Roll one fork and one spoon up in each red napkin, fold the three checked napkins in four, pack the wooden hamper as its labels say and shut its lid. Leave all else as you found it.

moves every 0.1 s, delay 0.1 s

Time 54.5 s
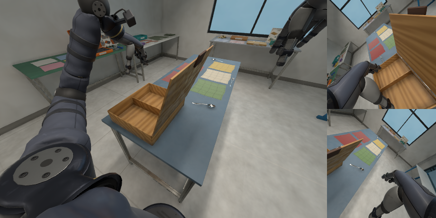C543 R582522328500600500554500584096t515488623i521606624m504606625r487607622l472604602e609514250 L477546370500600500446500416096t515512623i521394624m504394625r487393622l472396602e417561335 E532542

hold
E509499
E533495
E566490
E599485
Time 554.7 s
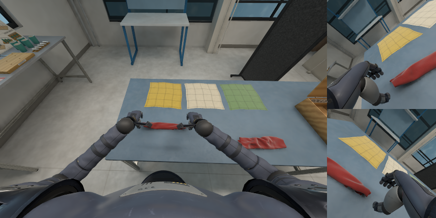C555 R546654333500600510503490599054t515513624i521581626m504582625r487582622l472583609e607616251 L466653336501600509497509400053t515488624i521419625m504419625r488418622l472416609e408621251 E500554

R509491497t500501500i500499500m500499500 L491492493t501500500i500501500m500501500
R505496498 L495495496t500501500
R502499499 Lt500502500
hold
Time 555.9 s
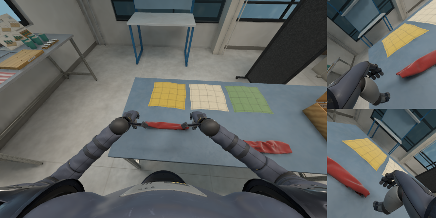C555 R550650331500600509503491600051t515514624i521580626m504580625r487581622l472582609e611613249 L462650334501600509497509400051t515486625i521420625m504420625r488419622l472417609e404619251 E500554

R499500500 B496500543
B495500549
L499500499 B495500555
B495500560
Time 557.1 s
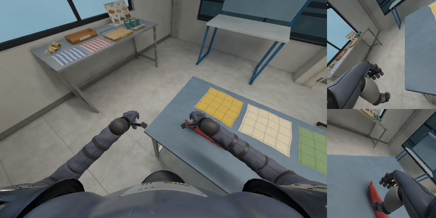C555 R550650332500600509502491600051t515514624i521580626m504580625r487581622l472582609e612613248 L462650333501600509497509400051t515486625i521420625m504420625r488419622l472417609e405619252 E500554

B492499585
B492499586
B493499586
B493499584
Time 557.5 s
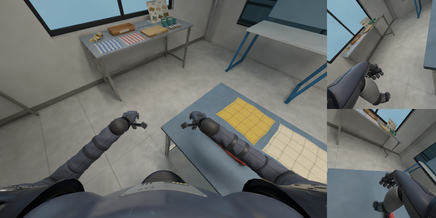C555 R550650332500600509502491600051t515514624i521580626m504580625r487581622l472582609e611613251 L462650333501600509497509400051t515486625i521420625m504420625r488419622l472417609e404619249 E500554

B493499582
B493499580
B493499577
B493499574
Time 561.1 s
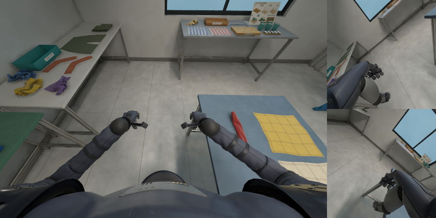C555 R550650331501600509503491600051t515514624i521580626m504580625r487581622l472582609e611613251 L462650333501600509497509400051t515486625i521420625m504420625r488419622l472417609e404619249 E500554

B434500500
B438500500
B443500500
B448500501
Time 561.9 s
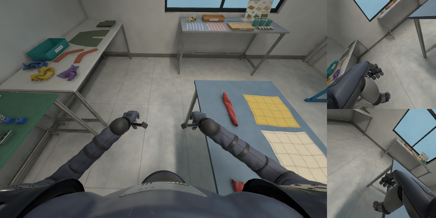C555 R550650331501600509503491600051t515514624i521580626m504580625r487581622l472582609e611613251 L462650334501600509497509400051t515486625i521420625m504420625r488419622l472417609e404619249 E500554

B478500500
B485500500
B493500500
B499500499
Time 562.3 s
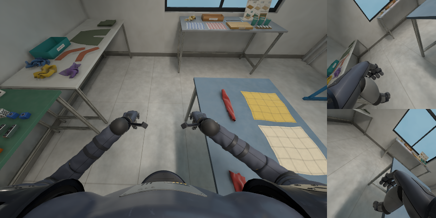C555 R550650332501600509503491600051t515514624i521580626m504580625r487581622l472582609e611613252 L462650334501600509497509400051t515486625i521420625m504420625r488419622l472417609e404619250 E500554

B501500494
B501500487
B502500479
L501499499 B503500472
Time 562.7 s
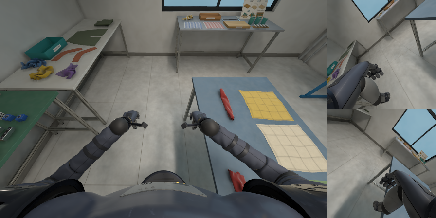C555 R550650331501600509503491600051t515514624i521580626m504580625r487581622l472582609e611613251 L462650333501600509497509400051t515486625i521420625m504420625r488419622l472417609e404619248 E500554

R501500499 B503500465
B503500459
R501500500 B504500454
L501500500 B505500448
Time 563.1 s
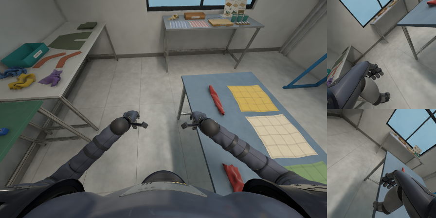C555 R550650331501600509503491600051t515514624i521580626m504580625r487581622l472582609e612613250 L463650333501600509497509400051t515486625i521420625m504420625r488419622l472417609e404619249 E500554

B505500443
B505499437
R501500500 B506499433
B506499429
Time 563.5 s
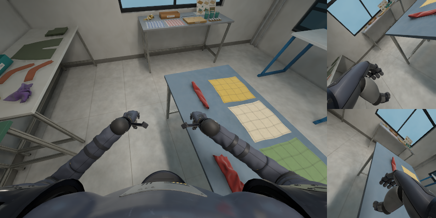C555 R550650331501600509503491600051t515514624i521580626m504580625r487581622l472582609e611613253 L463650334501600509497509400051t515486625i521420625m504420625r488419622l472417609e404619246 E500554

B506499426
B507499422
B507499420
L501500500 B507499418
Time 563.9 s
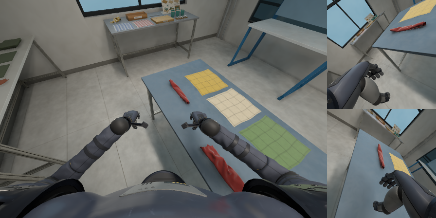C555 R551650331501600509503491600051t515514624i521580626m504580625r487581622l472582609e612613250 L463650334501600509497509400051t515486625i521420625m504420625r488419622l472417609e404619249 E500554

B507499416
B508499415
B508499415
B507499415
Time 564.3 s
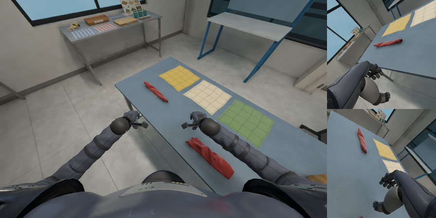C555 R550650331500600509503491600051t515514624i521580626m504580625r487581622l472582609e611613253 L463650334501600509497509400051t515486625i521420625m504420625r488419622l472417609e404620246 E500554

B507499415
B507499417
B507499419
B506499421
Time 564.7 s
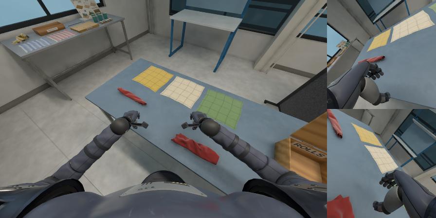C555 R550650331500600509503491600051t515514624i521580626m504580625r487581622l472582609e611613253 L463650334501600509497509400051t515486625i521420625m504420625r488419622l472417609e404620246 E500554

B506499424
B506499427
B506499431
B505499436
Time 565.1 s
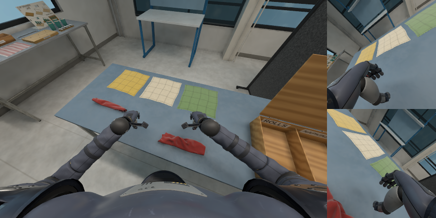C555 R550650331500600509503491600051t515514624i521580626m504580625r487581622l472582609e611613253 L463650334501600509497509400051t515486625i521420625m504420625r488419622l472417609e404620246 E500554

B505499441
B505499446
B504499451
L499500500 B503499457
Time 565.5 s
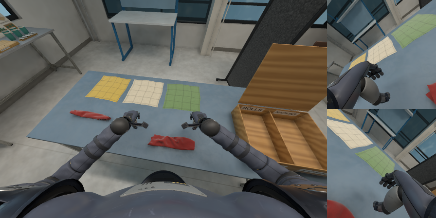C555 R550650331500600509503491600051t515514624i521580626m504580625r487581622l472582609e611613252 L463650334501600509497509400051t515486625i521420625m504420625r488419622l472417609e404620247 E500554

R499500500 B503499463
B502499470
B501499477
B501499483
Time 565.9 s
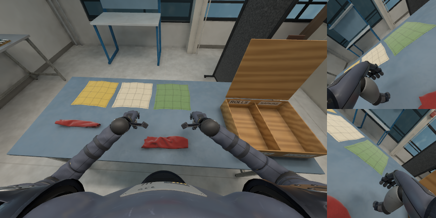C555 R550650331500600509503491600051t515514624i521580626m504580625r487581622l472582609e611613251 L463650334501600509497509400051t515486625i521420625m504420625r488419622l472417609e404620248 E500554

R499499500 L499499499 B501499489
hold
L499500500
hold
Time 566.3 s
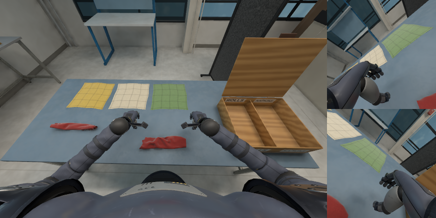C555 R550650331500600509503491600051t515514624i521580626m504580625r487581622l472582609e611613250 L462650333501600509497509400051t515486625i521420625m504420625r488419622l472417609e404619249 E500554

hold
hold
R496501492t500501500i500499500m500499500r500499500 L503501491t500499500i500501500r500501500l500501500 B500500500
R491502484t500501500r500498500l500498500 L506502482r500503500l500502500
R488503479t500505500i500497500m500498500 L508502476t500495500i500503500m500502500
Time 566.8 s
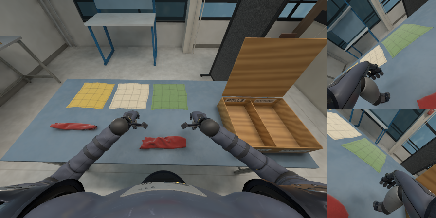C555 R549650330500600509503491600051t515514624i521580626m504580625r487580622l472582609e611613250 L463650332501600509497509400051t515486625i521420625m504420625r488419622l472418609e404619248 E500554

R488505477499500500500t500503500m500497500r500497500l500498500 L509504474499500500500t500497500m500503500r500503500l500503500
R487507476t500503500i500498500m500498500r500498500 L510507473t500496500m500502500
R487509476t500501500i500498500m500498500r500498500l500498500 L511509473t500499500i500502500m500502500r500502500l500502500
R487511476t500504500i500497500 L510510474t500496500i500502500
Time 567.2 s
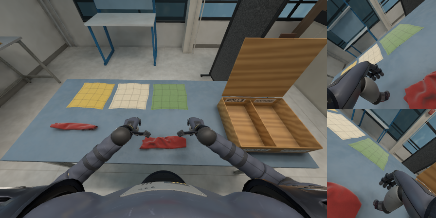C555 R544652321500600508503492600044t515518624i521577626m504577625r487577622l472580609e609616245 L467652321501600508497508400045t515483625i521423625m504423625r488423622l472421609e405621241 E500554

R488513477499499500500t500499500i500499500r500498500l500498500 L509512474499500500500t500499500m500502500r500502500l501502500
R489514480t499500500i500499500m500499500 L508514477t500496500i500502500e502500484
R490516483499500500500t500501500i500499500l500499500 L508516480499499500500t500499500i500501500e502500486
R492517486t500501500m500498500r500499500 L506517484t500501500m500501500
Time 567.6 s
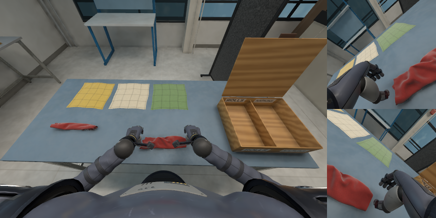C555 R539657311500600507502493600042t515519624i521575626m504576625r487576622l472578609e606618239 L470657311501600508497508400040t515480625i521425625m504425625r488425622l473423609e406621232 E500554

R494518488499500500500e497502493 L505518487499500500500
R495517491m500499500e499501496 L503518490
R497517494e498501496 L503517493499500500500
R498516497 L501517497
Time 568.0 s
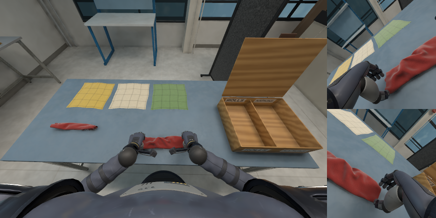C555 R536664306500600506502494600039t515520624i521574626m504574625r488575622l472577609e605619235 L472664305500600506498506400040t515481625i521426625m504426625r488425622l473423609e407621227 E500554

R499516499 L500516499
R500515500 L500516499
R500514500 L500514500
R500509500 L500508500
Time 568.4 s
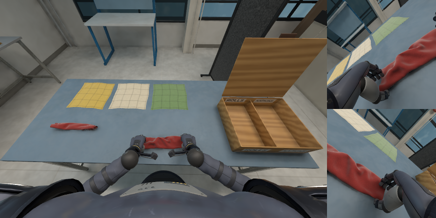C555 R535672305500600506502494600039t515520624i521574626m504574625r488575622l472577609e603620234 L473672303500600506498506400040t515481625i521426625m504426625r488425622l473423609e408622226 E500554

hold
hold
R500500500499500500500
hold
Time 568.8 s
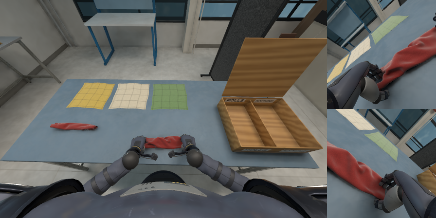C555 R535674305500600506502494600039t515520624i521574626m504574625r488575622l472577609e603620233 L473674303500600506498506400040t515481625i521426625m504426625r488425622l473423609e408622226 E500554

hold
hold
R500500501t500501500i500499500r500495500l501494500 L500500501t500498500i500501500r500505500l500505500
R500500501501500500500t500506499i500496499m500498499r500493500l501493500 Lt500494499i500503500m500502500r500506500l500506500
R500500502t500503500i500496500m500496500r500497500l500497500 L500500502t500496500i500503500m500504500r500503500l500503500
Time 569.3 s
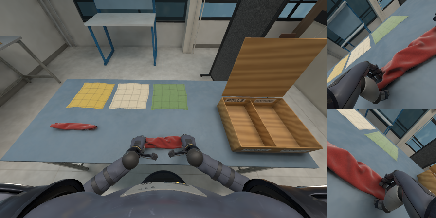C555 R535674305500600506502494600039t515520624i521573626m504574625r488572622l472574609e603620234 L473674304500600506498506400039t515480625i521426625m504426625r488428622l473426609e408622226 E500554

R500500502501500500500t500503500i500498500m500499500r500497500l500497500 L500500502501500500500m500501500r500503500l500503500
Rt500506499i500497500m500498500r500497500l500497500 Lt500494499i500504499m500502499r500503500l500503500
R500500501501500500500t501511498i500494499m500497499r500496500l500496500 L500501501501500500500t500496500i500505500m500505500r500504500l500504500
R500500501t501510498i500494499m500496499 L500500502t500496500
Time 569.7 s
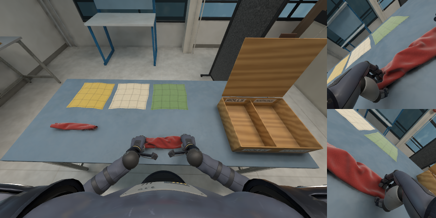C555 R535674306500600507502493600031t515525624i521570625m504571625r488568622l473570609e603620234 L473674304500600507498507400031t515475624i521430625m504428625r488432622l473430609e409622226 E500554

R500500502501500500500t501507499i500495499m500496500r500498500l500497500 L500500502501500500500t500498500i500503500m500504500r500503500l500503500
R500500502502500500500t500504499i500497499m500497500r500497500l500497500 L500500502502500500500t500501500i500501500m501500500r500504500l500504500
R500500502t500503500i500497500m500497500r500497500l500497500 Lt500496499i500502499m500501499r500504500l500504500
R500500501501500500500t500503500i500497500r500497500l500497500 L500500501501500500500t500492498i500504499m500502499
